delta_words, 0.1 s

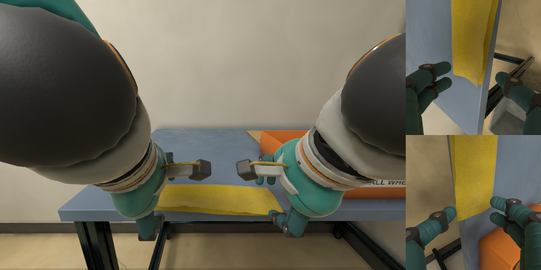R 123 182 232, 0 78 63, -1 -63 78, 43, tips 0 -31 146, 12 29 147, -12 30 147. L -74 181 231, 0 76 65, 1 65 -76, 57, tips 0 38 146, 12 -36 146, -12 -36 146. Base. Head 0 16. Camera 226, 0 28 96, 100 0 0

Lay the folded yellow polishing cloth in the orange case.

R down 3 near 4 tipaway 5 open 1t500500500i500500500m500500500 L down 2 near 4 tipaway 5 open 1t500500500i500499500m500499500 B500500500
